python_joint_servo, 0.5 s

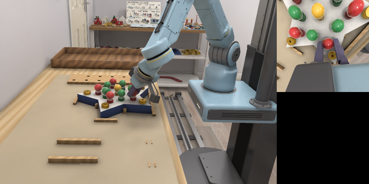R joints -41 38 10 101 -67 65 110, 483 313 839, 39 -37 -84, -70 -71 -1, 25. Torso joints 409. Base. Camera 493 1129 1181, -4 -92 -38, -100 3 3
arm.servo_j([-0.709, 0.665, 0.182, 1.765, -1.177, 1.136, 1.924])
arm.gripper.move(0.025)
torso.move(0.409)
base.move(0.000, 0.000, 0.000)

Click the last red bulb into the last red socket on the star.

arm.servo_j([-0.701, 0.660, 0.186, 1.770, -1.165, 1.126, 1.920])
arm.gripper.move(0.035)
torso.move(0.408)
